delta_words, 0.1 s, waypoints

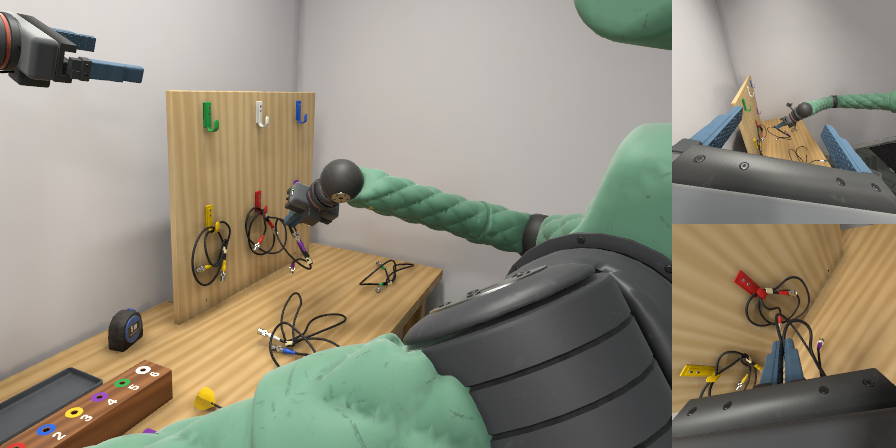R -87 315 1131, -52 60 61, 85 40 34, 5. L -308 -15 715, 59 7 81, 76 31 -57, 110. Base. Camera 522, 1 27 96, 100 -5 0

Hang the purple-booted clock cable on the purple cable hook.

R right 13 up 5 away 31 cw 3 tipleft 3 close 4 L left 1 tipaway 0 B500500500
